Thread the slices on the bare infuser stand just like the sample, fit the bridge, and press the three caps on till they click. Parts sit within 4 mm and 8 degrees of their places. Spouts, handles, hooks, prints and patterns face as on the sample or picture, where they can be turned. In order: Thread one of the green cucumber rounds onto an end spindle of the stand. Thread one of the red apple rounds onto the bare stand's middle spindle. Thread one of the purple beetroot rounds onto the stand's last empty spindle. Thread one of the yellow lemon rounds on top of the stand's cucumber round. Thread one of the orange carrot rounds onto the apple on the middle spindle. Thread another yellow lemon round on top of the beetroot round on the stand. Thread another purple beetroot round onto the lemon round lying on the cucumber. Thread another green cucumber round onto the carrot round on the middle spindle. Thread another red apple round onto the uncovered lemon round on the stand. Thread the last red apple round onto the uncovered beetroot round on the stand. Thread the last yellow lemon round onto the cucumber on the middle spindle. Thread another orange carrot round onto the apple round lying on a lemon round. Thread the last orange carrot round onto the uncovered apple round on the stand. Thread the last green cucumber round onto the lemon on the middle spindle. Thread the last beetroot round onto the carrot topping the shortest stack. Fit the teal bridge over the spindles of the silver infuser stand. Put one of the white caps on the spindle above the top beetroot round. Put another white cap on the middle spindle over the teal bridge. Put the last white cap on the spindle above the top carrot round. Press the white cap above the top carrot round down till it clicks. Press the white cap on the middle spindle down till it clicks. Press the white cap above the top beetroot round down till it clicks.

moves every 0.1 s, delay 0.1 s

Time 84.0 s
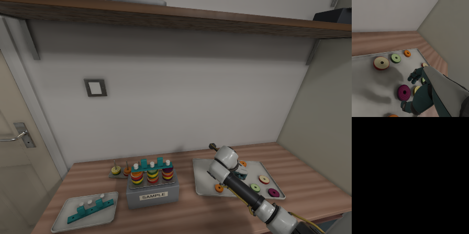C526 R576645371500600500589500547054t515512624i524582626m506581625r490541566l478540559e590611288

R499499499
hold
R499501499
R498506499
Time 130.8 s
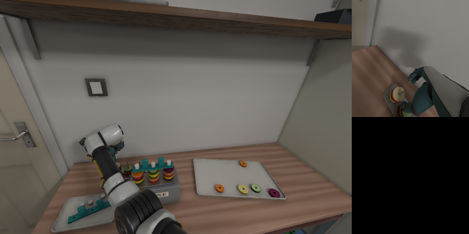C526 R429624384500600500459500591055t515512624i524581625m506582625r490540562l478540557e482594297

R553481511500485500500r500500502
R560491511500482500500r500500502
R561496510500481500500r500500502l501500501
R561500508500481500500r500500502
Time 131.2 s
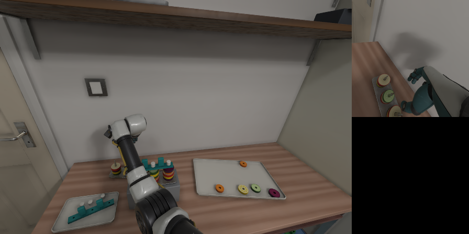C526 R446618388500600500444500583054t515512624i524581625m506582625r490540564l478540558e492600303

R561502506500481500500
R562504505500481500500l500499501
R561506504499481500500
R561508502499482500500
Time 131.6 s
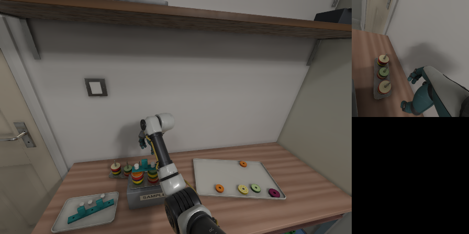C526 R469619391500600500425500566054t515512624i524581625m506582625r490540566l479540559e510607310

R561509501499482501500
R560510499500483501500
R561510498500483500500
R560511496500483500500
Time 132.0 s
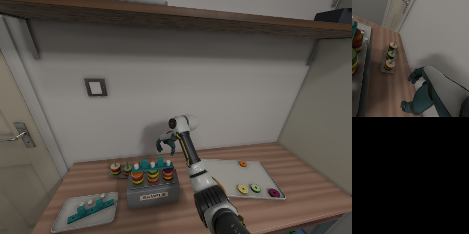C526 R493623392500600500412500547054t515512624i524581625m506582625r490540566l479539560e533609314

R560511495500484500500
R560513493499485501500
R559513491500485501500
R559513489500486501500
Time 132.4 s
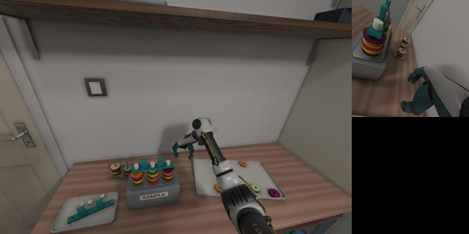C526 R518629390500600500403500524054t515512624i524581625m506582625r490540566l479539560e555607314

R558512487500486500500
R559512484499487500500
R558511482500487500500
R558511480500487500500
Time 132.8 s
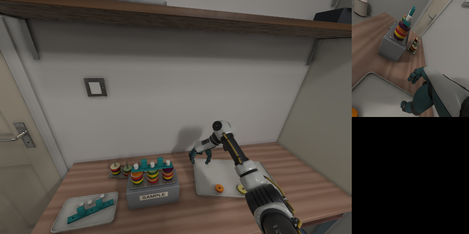C526 R538633386500600500400500508054t515512624i524581625m506582625r490540566l479539560e572602311

R557510479500488500500
R556509476500488500500
R555508474500489500500
R555507471500488500500
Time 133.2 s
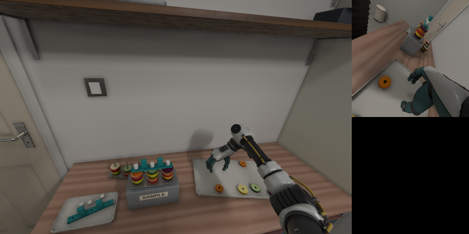C526 R562638378499600500401500490054t515512624i524581625m506582625r490540566l479539560e587595305

R553507469499489500500
R549507469500489500500
R541507471500491500500
R530508477500493499500
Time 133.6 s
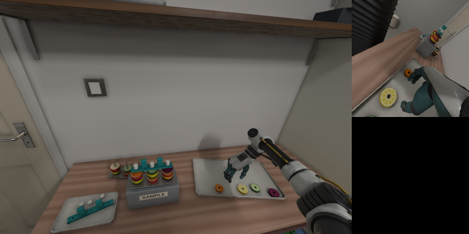C526 R580641369499600500403499477054t515512624i524581625m506582625r490540566l479539560e598586299

R519507483500495499500
R508504490
hold
hold
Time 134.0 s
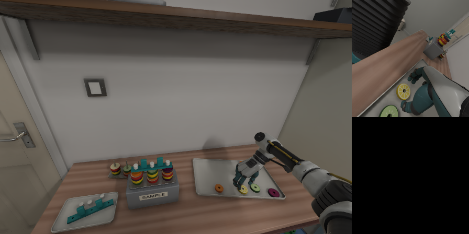C526 R589645363500600500405500470054t515512624i524581625m506582625r490540566l479539560e603580296

R499498498
hold
R499501497
R499506496
R499510495
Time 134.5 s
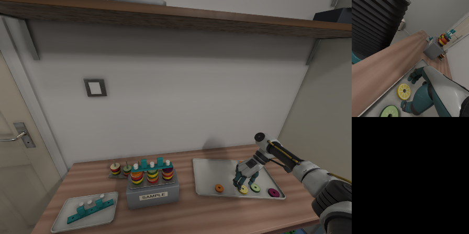C526 R589645362500600500405500470054t515512624i524581625m506582625r490540566l479539560e603580296

R499512496
R499510497500500500500
R499505498
hold
